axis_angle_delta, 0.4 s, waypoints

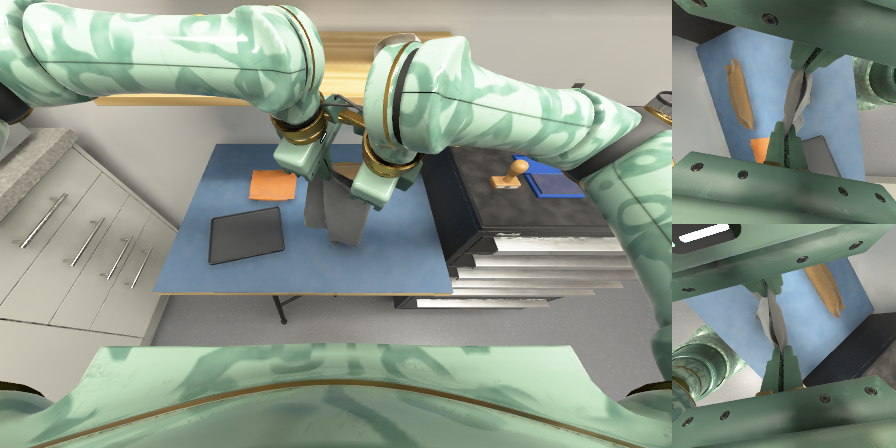R 385 -59 1084, 35 4 -93, 85 -42 31, 3. L 426 18 1084, 25 -19 -95, -85 43 -31, 3. Base. Head 0 58. Camera 127 0 1381, 53 0 -85, 0 -100 0

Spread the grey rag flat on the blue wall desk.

right position: 2.9 -0.3 0.3; rotation: -0.04 -0.17 0.99 12.2; gripper: 0.6
left position: 1.1 0.1 0.4; rotation: -0.05 -0.14 0.99 12.1; gripper: 0.0
base: 0.0 0.0 0.0
